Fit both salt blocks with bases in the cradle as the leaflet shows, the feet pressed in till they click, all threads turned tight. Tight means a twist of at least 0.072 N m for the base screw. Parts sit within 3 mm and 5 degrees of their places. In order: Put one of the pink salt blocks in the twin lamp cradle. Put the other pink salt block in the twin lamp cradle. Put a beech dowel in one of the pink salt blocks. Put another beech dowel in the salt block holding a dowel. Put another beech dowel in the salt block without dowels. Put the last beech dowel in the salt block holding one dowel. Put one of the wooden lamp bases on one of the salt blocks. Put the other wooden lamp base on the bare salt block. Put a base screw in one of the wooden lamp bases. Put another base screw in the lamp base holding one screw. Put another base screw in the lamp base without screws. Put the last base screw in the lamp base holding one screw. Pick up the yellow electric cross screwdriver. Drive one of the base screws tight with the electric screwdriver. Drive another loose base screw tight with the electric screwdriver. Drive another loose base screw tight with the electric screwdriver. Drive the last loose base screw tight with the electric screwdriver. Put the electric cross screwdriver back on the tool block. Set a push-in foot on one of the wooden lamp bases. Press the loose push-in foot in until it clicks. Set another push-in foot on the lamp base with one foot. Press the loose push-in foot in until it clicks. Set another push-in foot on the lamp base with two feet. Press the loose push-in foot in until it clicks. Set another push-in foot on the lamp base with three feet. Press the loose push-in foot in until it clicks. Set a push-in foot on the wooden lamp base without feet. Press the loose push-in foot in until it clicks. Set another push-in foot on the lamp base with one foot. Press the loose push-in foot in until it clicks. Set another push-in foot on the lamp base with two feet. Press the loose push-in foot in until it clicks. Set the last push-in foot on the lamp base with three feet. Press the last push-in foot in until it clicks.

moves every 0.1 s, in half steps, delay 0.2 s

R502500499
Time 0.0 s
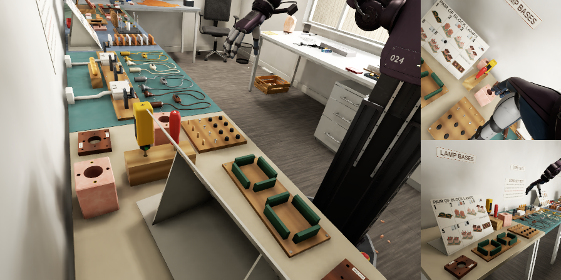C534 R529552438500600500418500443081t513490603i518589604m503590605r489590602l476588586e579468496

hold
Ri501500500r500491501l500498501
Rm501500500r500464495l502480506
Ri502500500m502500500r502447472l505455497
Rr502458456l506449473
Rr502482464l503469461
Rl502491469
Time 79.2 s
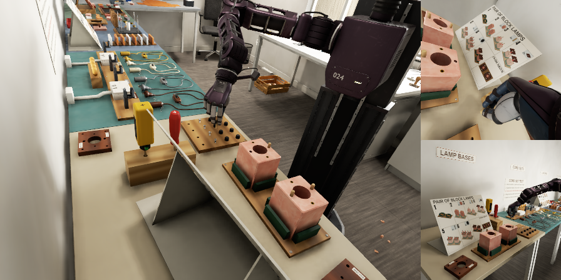C534 R515594407500600500459500409000t512531604i520543605m506546605r491534552l482533547e522533495

R577480418e500482406
R574496423t501504499i500499500m499497499e504492410
R564508432e506502419
R545518454e505510445
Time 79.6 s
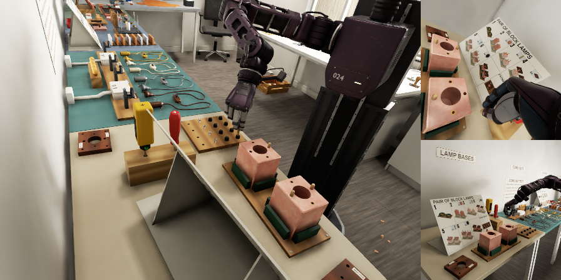C534 R527588393500600500459500409000t512531604i520543605m506546605r491534552l482533547e521528478

R524524475e503512468
R510518491t500502499i499497499m500499500
hold
hold
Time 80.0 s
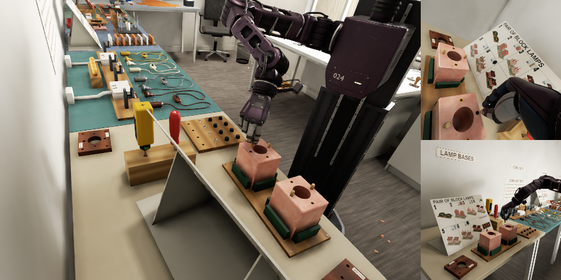C534 R537592383500600500459500409000t513532604i520543606m505545605r491534552l482533547e522529466

hold
R502506499
R502514499
R504516501
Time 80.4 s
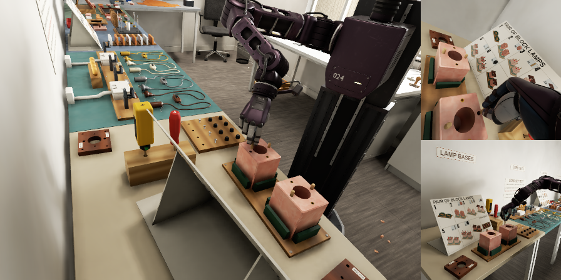C534 R537592383500600500459500409000t513532604i520542605m505545605r491534552l482533547e522529465

R504514501
hold
R502502499
hold
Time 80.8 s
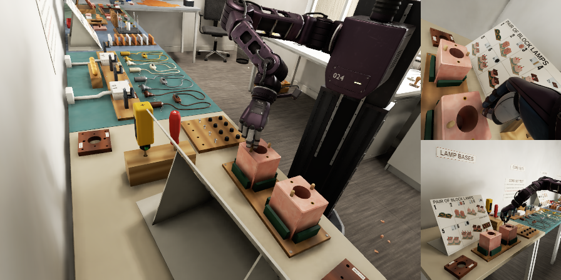C534 R537596383500600500459500409000t513532604i520542605m505545605r491534552l482533547e522531464

hold
R502508499
R502516499
R502514501
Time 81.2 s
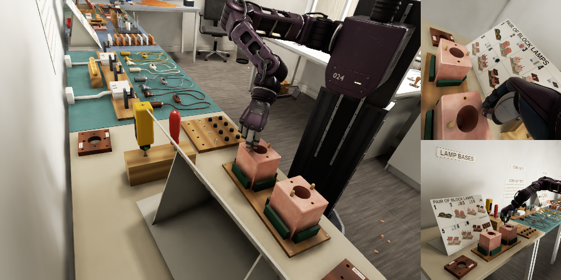C534 R537596383500600500459500409000t513532604i520542605m505545605r491534552l482533547e522532464

hold
hold
hold
hold
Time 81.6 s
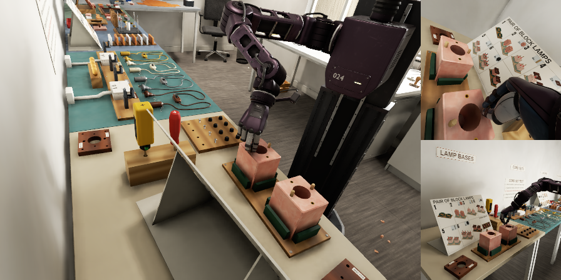C534 R537598383500600500459500409000t513532604i520542605m505545605r491534552l482533547e522533464

Rt500499500i500502500m501502500l500500501
Rt500494500i501510501m501507500r500500502
Rt500491501i501509500m500511501r500500503l500500503
Ri500512500m500509500r500500502l501499502
Rt500495500r500500502l500500501
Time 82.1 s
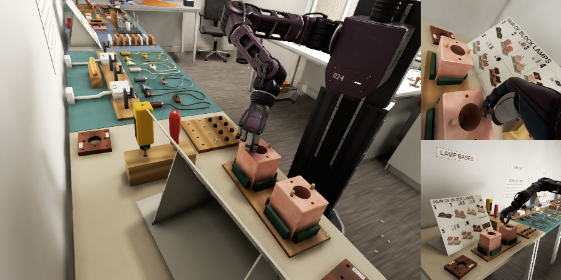C534 R537598383500600500459500409004t513530604i520545606m505548605r491534553l482533548e522533464

Ri499505500l500500501
hold
R502496499
R502484499
